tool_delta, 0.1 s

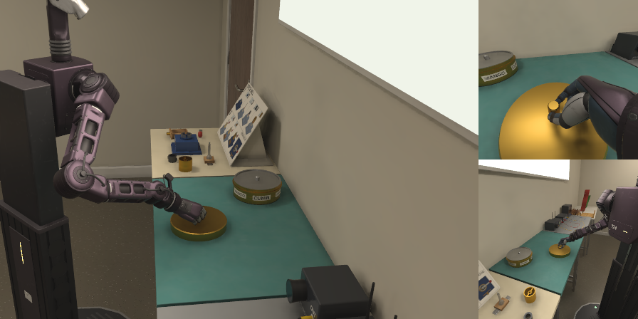R -99 838 1459, 21 75 62, 94 0 -33, 8, tips 12 25 104, 13 54 105, 6 37 58, -9 34 52, -18 34 47. Base. Camera 883, 2 40 92, 100 -5 0

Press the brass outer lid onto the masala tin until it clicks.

R515500483500500500492t501512497i502488497m500500498r500500499l501500499 B500500500
